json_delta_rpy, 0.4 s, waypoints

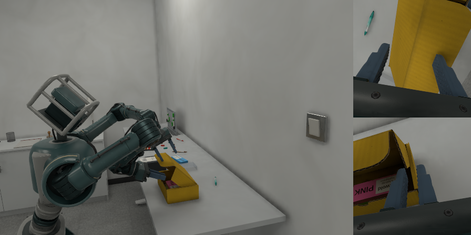R 420 -88 138, 91 -14 -39, -16 -99 -1, 15. L 481 -2 204, 42 -5 -91, -90 9 -42, 64. Base. Camera 102 -1186 615, 34 92 -18, 94 -35 -5

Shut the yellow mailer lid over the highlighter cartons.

{"right": {"position": {"x": 11.2, "y": -50.6, "z": -4.3}, "rotation": {"roll": 3.1, "pitch": 11.3, "yaw": -7.0}, "grip": 0.50}, "left": {"position": {"x": 0.7, "y": -0.1, "z": -0.8}, "rotation": {"roll": 0.0, "pitch": -0.2, "yaw": 0.0}}}
